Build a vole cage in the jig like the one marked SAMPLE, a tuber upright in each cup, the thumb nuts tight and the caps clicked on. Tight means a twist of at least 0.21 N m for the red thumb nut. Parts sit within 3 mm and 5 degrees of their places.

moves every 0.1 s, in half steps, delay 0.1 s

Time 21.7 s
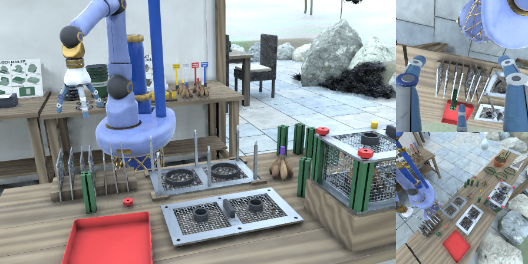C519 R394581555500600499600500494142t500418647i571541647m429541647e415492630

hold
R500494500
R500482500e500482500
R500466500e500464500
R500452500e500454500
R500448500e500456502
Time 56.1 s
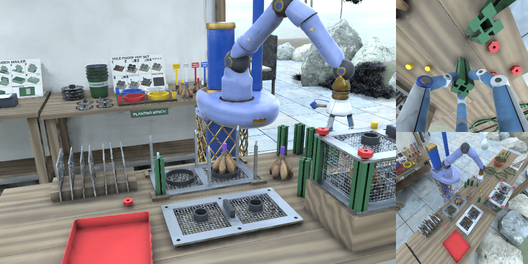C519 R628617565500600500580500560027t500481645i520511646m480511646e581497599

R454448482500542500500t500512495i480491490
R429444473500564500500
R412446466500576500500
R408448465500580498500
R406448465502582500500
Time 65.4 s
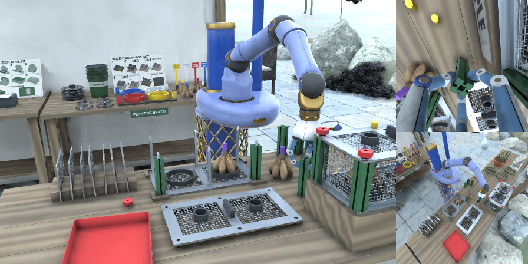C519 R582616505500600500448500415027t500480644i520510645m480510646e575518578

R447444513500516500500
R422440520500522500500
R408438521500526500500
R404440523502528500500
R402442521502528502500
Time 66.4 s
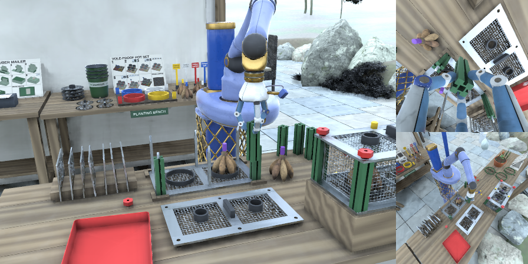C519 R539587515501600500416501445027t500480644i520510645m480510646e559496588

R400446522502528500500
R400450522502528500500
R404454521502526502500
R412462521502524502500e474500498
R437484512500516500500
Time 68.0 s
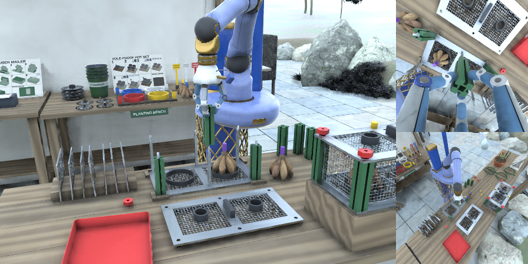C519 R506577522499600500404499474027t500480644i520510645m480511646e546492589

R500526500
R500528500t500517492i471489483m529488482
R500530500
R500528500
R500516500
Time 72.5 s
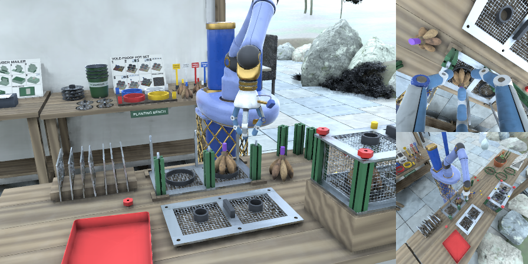C519 R541599531499600499404499474039t500472647i525514647m476514646e562491595

R607506530
R607514530
R599524529
R576536521
R548542514
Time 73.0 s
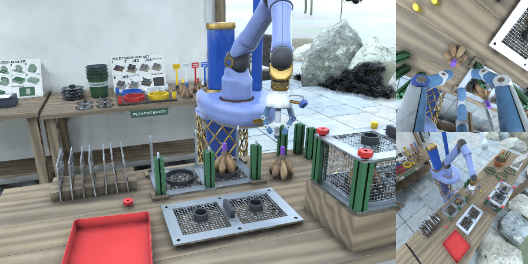C519 R568602539499600500404499474039t500472647i525514647m476514646e573489603

R521530506
hold
hold
hold
hold
R498518504
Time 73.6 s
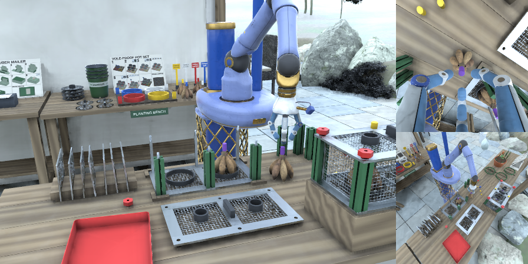C519 R573607540500600500404500474039t500472647i525514647m476514646e577492602

R499536506
R498542504
R500538502
R500536500
R500530500
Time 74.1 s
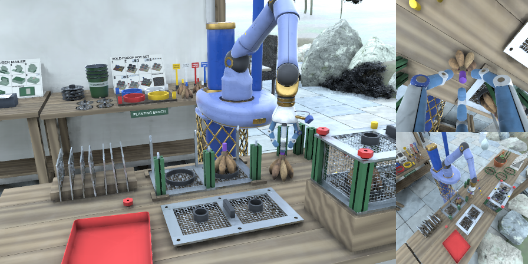C519 R573616541500600500404500474039t500472647i525514647m476514646e578495598

R500520500
hold
hold
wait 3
R498498502t500503500i497498500m502499501
Rt500508500i492496500m506497501
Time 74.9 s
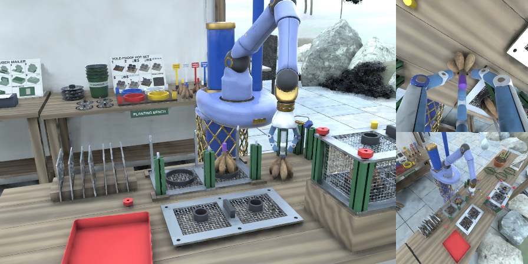C519 R573620541500600500404500474039t500472647i525514647m476514646e578497596

R498500500t500512500i489494500m510494500
Rt500512500i489494500m511494500
Rt500503499i496497498m505497498
Rt500512494i485491491m516491491
Rt500503500i496498500m504498500
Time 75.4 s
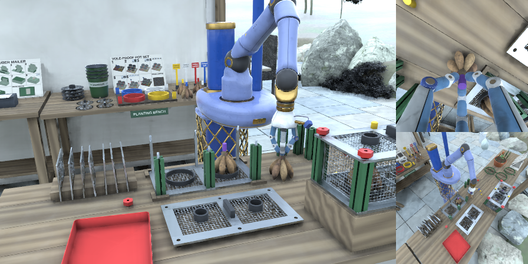C519 R572620541500600500404500474014t500485646i513508646m487508646e578497596

Rt500506498i492495497m508496497
Rt500514493i482489489m517490489
Rt500523485i471483476m528483477
Rt500522486i472484477m527484478
Rt500521487i473484479m526485480
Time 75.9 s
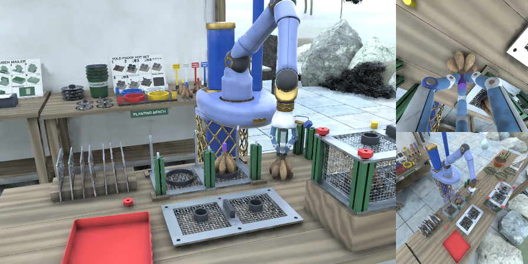C519 R572620541500600500404500474008t500488645i511507645m489506645e578497596

Ri473484479m526485479
Rt500521486i473484477m527484478
hold
R500494500
R498476500t500522486i472483477m528484477
R498452500t500523485i471482475m529483475
R494424501
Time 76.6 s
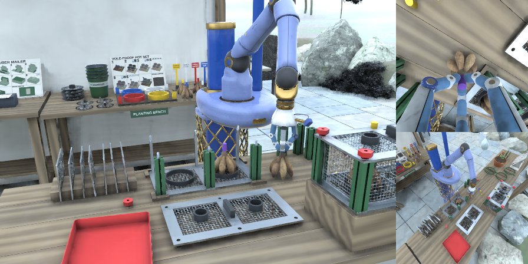C519 R572617541500600500404500474008t500488645i511507645m489506645e578496597

R490404501
R482396500
R474396498e474462545
R462400498
R447406497
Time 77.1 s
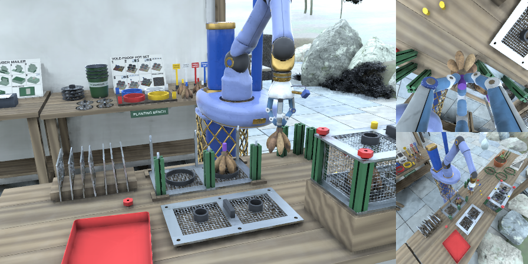C519 R568592541500600500404500474008t500488645i511506645m490506645e572485608

R429418497
R417432494
R407450493
R399464494
R395480494
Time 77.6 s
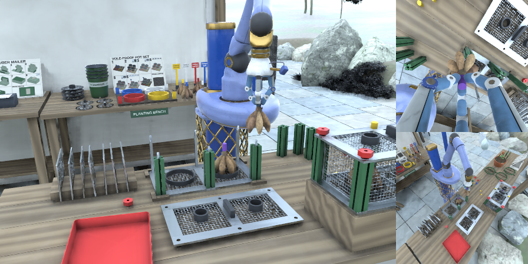C519 R547574540500600500404500474008t500488645i511506645m490506645e561479614

R395492494
R393502494
R393510494
R393516494
R395522494
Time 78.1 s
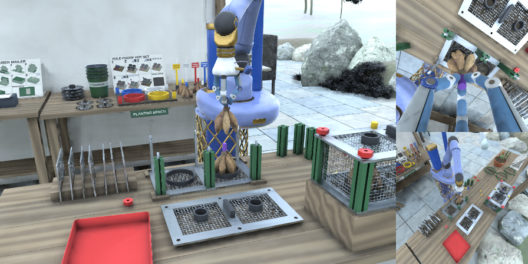C519 R519574538500600500404500474008t500488645i511506645m490506645e553481607

R397530496i470482475m530484475
R399536496
R405546495e463536447
R413558494
R423572495
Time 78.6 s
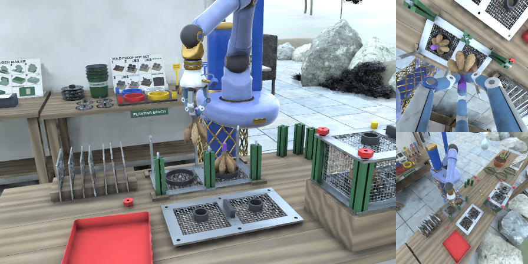C519 R493584537500600501404500474008t500488645i511506645m490506645e543488594

R437580496498500500500
R460584498
R478582498
R492568501
R498548500
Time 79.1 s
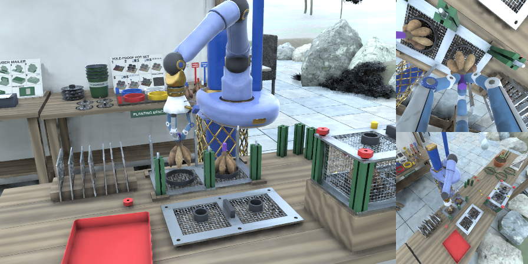C519 R480605536500600501403501474008t500488645i511506645m490506645e533500582

R500522500
hold
R502498500
hold
hold
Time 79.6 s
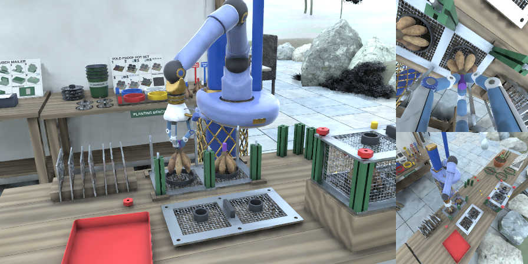C519 R480610536500600500404500474008t500488645i511506645m490506645e532502580

hold
R500508502
R498518504
R498524502
R500526500
R500526500
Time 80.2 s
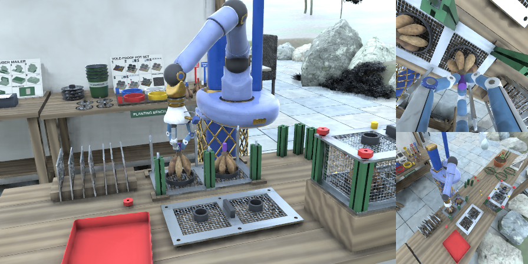C519 R480613537500600500403500474008t500488645i511506645m490506645e531504579

R500524500
R500514500
Rt500518489i476486482m524487482
Rt500506497i491495495m509495495
Rt500499500i501500500m499500500
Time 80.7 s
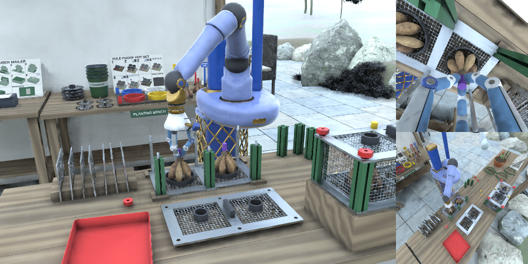C519 R480618537500600500404500474008t500488645i511507645m490506645e531506578

Rt500499500i501501500m499501500
Rt500499500i501501500m499501500
Rt500498500i501501500m499501500
R500500500t500494500i505503500m495503500
Rt500489500i509505500m491505500
Rt500491501m492505501
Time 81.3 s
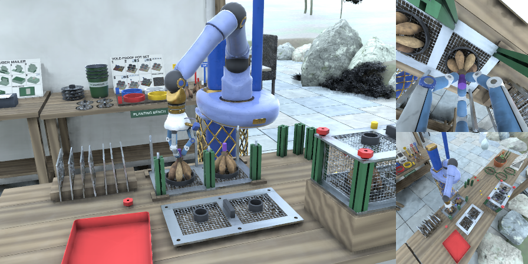C519 R480618537500600500403500474016t500483646i514508646m486508645e531506578

Ri506503501
Rm497502501
hold
hold
R502472500t500494500i505503500m495503500
R510442499t500490500i509505500m491505500
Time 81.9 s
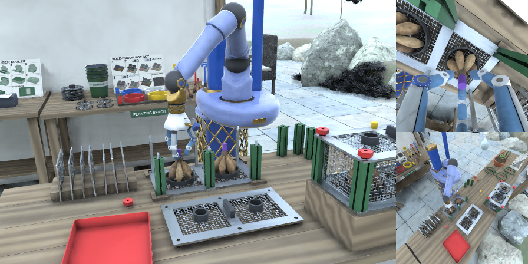C519 R480618537500600500403500474035t500474647i522513647m478513646e531506578

R537430492
R569436487500498500500
R595450483t500498500e567468526
R605466486502498500500
R611478489502498500500
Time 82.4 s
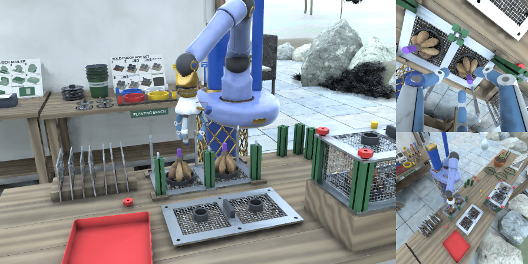C519 R493603534500600499404500473055t500465647i531518647m469518647e541497584

R612484495500498500500
R613490503500496500500
R613492509
R614494515502498498500
R612496519502498498500
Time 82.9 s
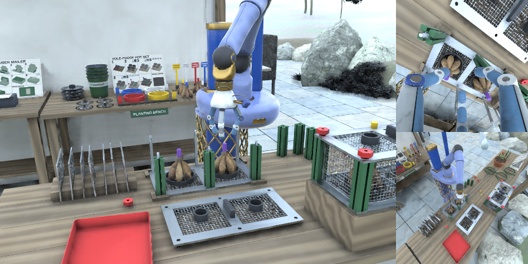C519 R523599534499600499404499471055t500464647i531518647m469518647e556491593

R611498526
R610498532500496500500
R604500540
R603500546
R601502553502498498500
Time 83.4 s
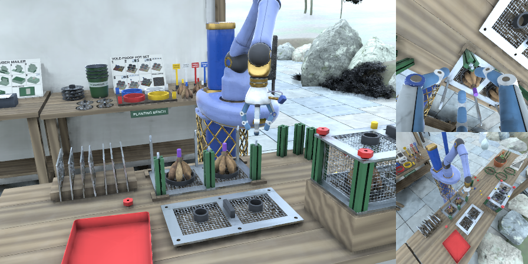C519 R552598541499600499405499468055t500464647i531518647m469518647e568486604

R598502559502496498500e531488549
R594502563
R589504568502498500500
R583504574500496500500
R580504581
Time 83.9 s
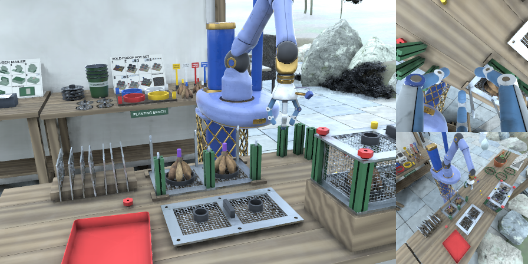C519 R577599557500600500406500466055t500464647i531518647m469518647e575482618

R575504587
R569506590502496500500
R561508595
R553510593
R540512583502498500500
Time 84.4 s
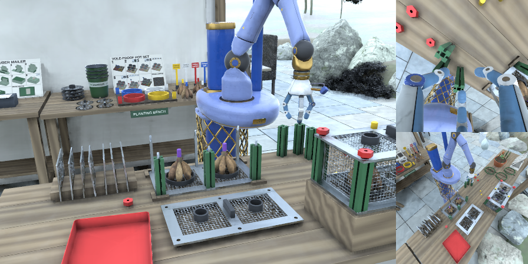C519 R596601580500600499407499463055t500464647i531518647m469518647e576479632

R526512562
R511508535502498498500
hold
hold
R500500498
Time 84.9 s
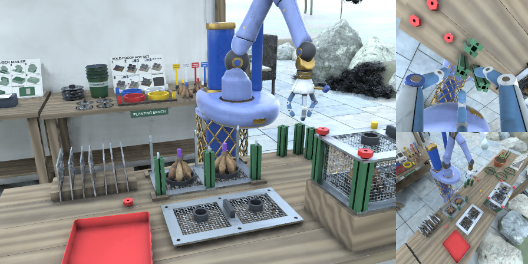C519 R602603594500600500407500462055t500464647i531518647m469518647e575477638

hold
R500500500
hold
hold
R498520500500496500500
R496540502500494500500
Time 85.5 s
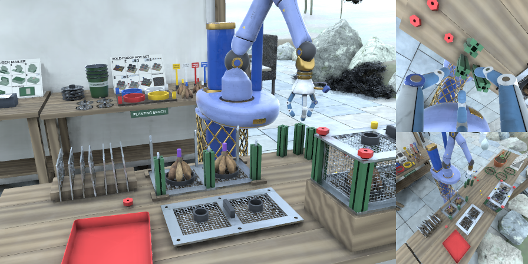C519 R602603593501600500408501462055t500464647i531518647m469518647e575477637

R496548500
R498544500500498500500
R498540500
R500536500
R500522500
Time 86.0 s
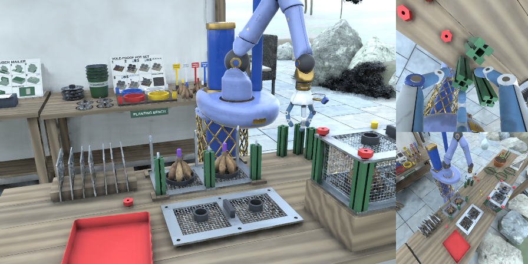C519 R602615594500600500409500459055t500464647i531518647m469518647e583482632

hold
hold
Rt500503500i498499500m502499500
Rt500509500i493496500m507496500
Rt500512500i490494500m510494500
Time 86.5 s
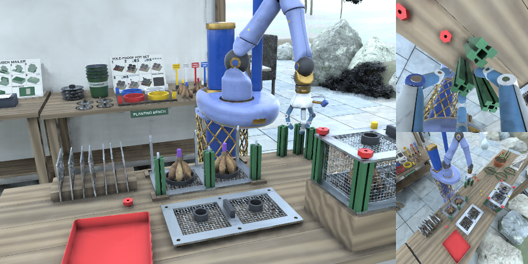C519 R602617594500600500409500459053t500466647i530518647m470517647e585484630

Rt500511500i490494500m510494500
Rt500504498i495497498m505497498
Rt500513495i484491493m516491493
Rt500520490i474486485m526486485
Rt500525487i467482478m532482478
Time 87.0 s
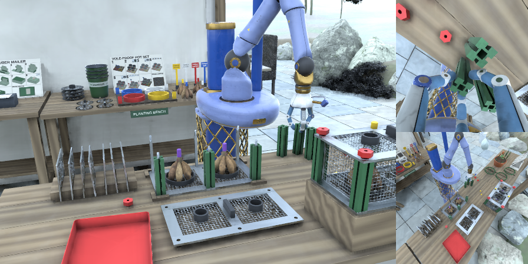C519 R602617594500600500409500459028t500479645i521511645m480511645e585484630

Rm532483478
Rt500520489i470485480m530484480
Rt500519490i472486483m528486483
Rt500518491i473487484m527487484
Rt500517491i474488484m526487484
R500496500t500516492i474488485m525487485
R500474500
R498448500i475489486m525488486
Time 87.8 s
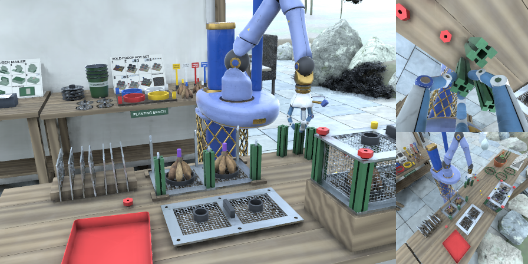C519 R602616594500600500409500459026t500481644i520510645m480510645e585484631

R496422498500504500500
R491402493
R487392487500506502500
R478392480500506502500
R461402470500506502500t500515493m525489486
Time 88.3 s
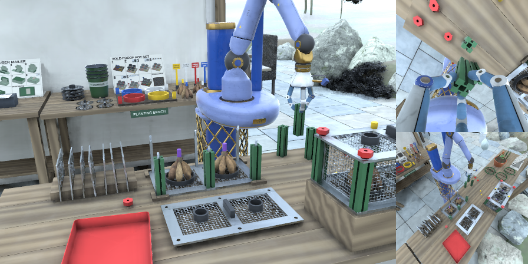C519 R600593592501600500407501462026t500481644i520510645m480510645e568475639

R446414459500506502500
R427438451500506502500i475490487
R413460448500506502500
R403476451500504502500t500514493i476490487m524490487
R397484456500504502500i476490487
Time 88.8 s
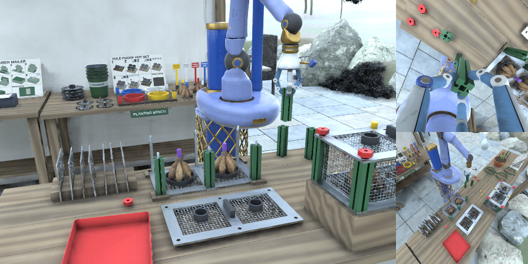C519 R582576581501600500406501467026t500482645i520510645m480510645e545471639

R392486464500506502500e448502501
R389486472500506502500t500513494i477491488m523490488e438504504
R388486481500506502500
R388488489
R393492498498504502500t500512494i477492488m523491488
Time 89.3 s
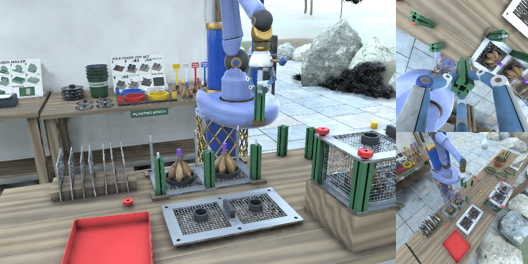C519 R554572573501600501404501471026t500482645i520510645m480510645e530471640

R402500505498506502500e446510523
R434512506e471506511
R468522503e498500498
R490516501
hold
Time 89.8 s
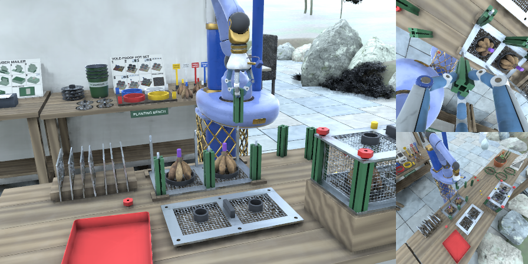C519 R537575574501600500404501474026t500482645i520511645m480511645e520473644

hold
hold
hold
hold
R500508500i477493488m523492488
R500516500
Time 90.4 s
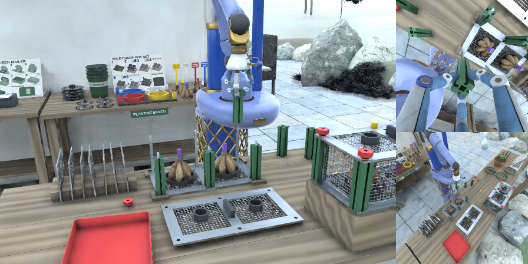C519 R536575574500600500403500474026t500482644i520511645m480511645e520473644

R502522500
R502524500
R500524500i476492488m524492488
R500524500
R500524500i476492487m525491487e516500480
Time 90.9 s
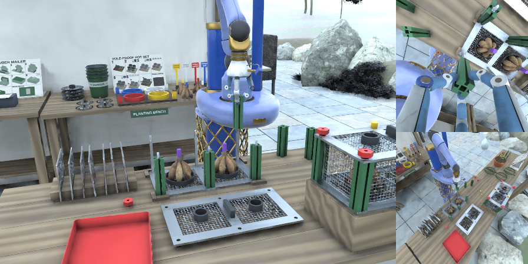C519 R537582574500600500403500474026t500482644i520511645m480511645e525472640

R500524498e512500481
R500514498e509500487
R500504500e504500496
Re500502500
hold
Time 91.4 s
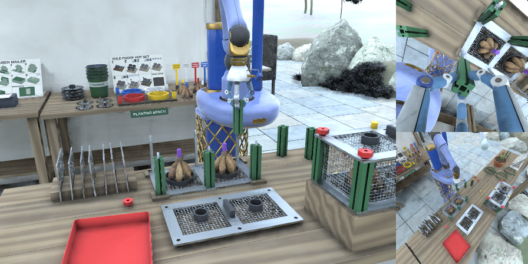C519 R537585574500600500403500474026t500482644i520511645m480511645e528472637

hold
Rt500510495i475492487
R500504500
R498528498
R498556498
R500584498
